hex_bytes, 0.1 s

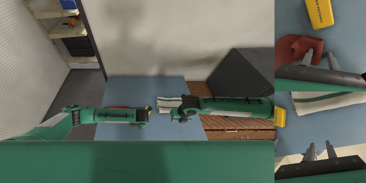R 244 620 223, -1 100 1, 100 1 -1, 34. L -1 730 251, -13 97 19, 55 23 -80, 44. Base. Head 0 54. Camera 1570, 0 81 58, 100 0 0

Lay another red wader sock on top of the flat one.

800800800800800800B1A8027F48008037F4808B2B800800800800800
